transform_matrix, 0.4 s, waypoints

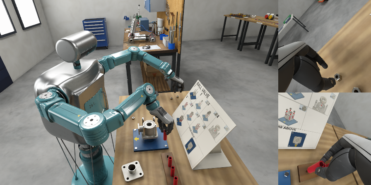R 580 -105 160, 0 0 -100, 91 -40 0, 4, tips 15 33 124, 16 59 125, 6 45 64. L 581 468 61, 0 0 -100, -95 -31 0, 16, tips 15 -25 124, 15 -69 125, 6 -43 74. Base. Camera 675 -712 740, -29 81 -51, 95 31 -5
right matrix: 0.405 0.914 0.002 0.580 0.914 -0.405 0.002 -0.105 0.002 0.002 -1.000 0.160; gripper: 0.004; thumb: 0.015 0.033 0.124; index: 0.016 0.059 0.125; middle: 0.006 0.045 0.064
left matrix: 0.305 -0.952 0.003 0.581 -0.952 -0.305 -0.001 0.468 0.002 -0.002 -1.000 0.061; gripper: 0.016; thumb: 0.015 -0.025 0.124; index: 0.015 -0.069 0.125; middle: 0.006 -0.043 0.074
base: 0.000 0.000 0.000

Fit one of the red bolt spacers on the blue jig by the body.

right matrix: 0.405 0.914 0.001 0.514 0.914 -0.405 0.002 -0.013 0.002 0.000 -1.000 0.213; gripper: 0.000; thumb: 0.016 0.042 0.122; index: 0.017 0.050 0.122; middle: 0.006 0.045 0.063
left matrix: 0.305 -0.952 0.002 0.581 -0.952 -0.305 -0.001 0.468 0.002 -0.002 -1.000 0.061; gripper: 0.017; middle: 0.006 -0.043 0.075
